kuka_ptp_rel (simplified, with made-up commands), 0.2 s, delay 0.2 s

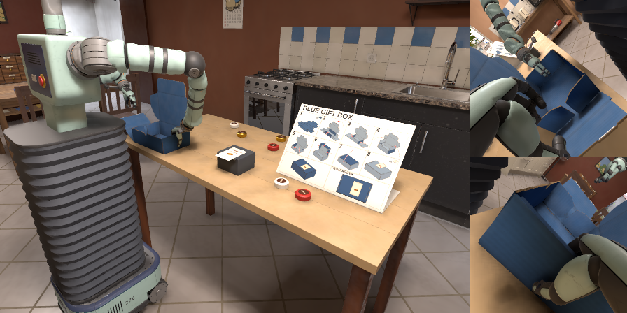R joints 80 48 -125 91 9 24 42, 391 -136 26, 0 14 -99, -2 99 14, 4, tips 13 29 104, 18 45 106, 4 47 105. L joints 19 56 -21 111 119 -85 -31, 368 215 148, 0 -13 -99, -4 99 -13, 28, tips 13 -11 90, 13 -67 92, 5 -37 62. Torso joints 328. Base. Camera -391 -1217 545, 68 61 -41, 67 -74 1

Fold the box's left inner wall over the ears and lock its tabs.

R: PTP_REL {A1 0.01, A2 -0.04, A3 -0.01, A4 -0.05, A5 0.00, A6 0.03, A7 0.02}
R: GRIP(0.0)
L: PTP_REL {A1 -0.29, A2 0.21, A3 0.22, A4 -0.12, A5 0.29, A6 -0.06, A7 -0.37}
L: GRIP(27.9)
